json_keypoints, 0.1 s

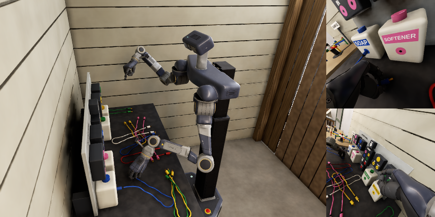R 406 -429 332, 12 32 -94, 76 58 30, 0, tips 33 78 94, 29 110 121, 6 41 64, -10 38 59, -22 37 54. L 488 239 16, 21 -12 -97, -71 -70 -7, 9, tips 15 -34 124, 24 -59 125, 6 -57 125, -10 -40 64, -21 -39 58. Base. Camera 567 1184 1014, -22 -83 -51, -97 24 2
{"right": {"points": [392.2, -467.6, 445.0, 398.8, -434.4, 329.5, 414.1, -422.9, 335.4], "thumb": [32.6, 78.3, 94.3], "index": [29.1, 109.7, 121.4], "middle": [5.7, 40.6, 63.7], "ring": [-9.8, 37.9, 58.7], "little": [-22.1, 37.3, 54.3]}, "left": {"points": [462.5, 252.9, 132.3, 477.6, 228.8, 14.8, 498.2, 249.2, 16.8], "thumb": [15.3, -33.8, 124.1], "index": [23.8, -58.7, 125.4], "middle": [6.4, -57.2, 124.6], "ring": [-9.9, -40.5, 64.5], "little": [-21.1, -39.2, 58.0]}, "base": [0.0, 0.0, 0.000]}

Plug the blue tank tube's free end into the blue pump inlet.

{"right": {"points": [392.2, -467.5, 445.1, 398.8, -434.5, 329.5, 414.1, -423.0, 335.4], "thumb": [32.5, 78.6, 94.9], "middle": [5.7, 40.6, 63.6], "little": [-22.0, 37.3, 54.2]}, "left": {"points": [463.0, 252.9, 133.9, 481.1, 232.0, 16.8, 495.4, 246.0, 18.2], "thumb": [17.2, -54.6, 116.4], "index": [21.8, -47.7, 121.4], "middle": [5.4, -48.3, 121.0], "ring": [-9.9, -40.5, 61.5], "little": [-20.1, -39.2, 55.0]}, "base": [-0.1, -0.1, 0.000]}
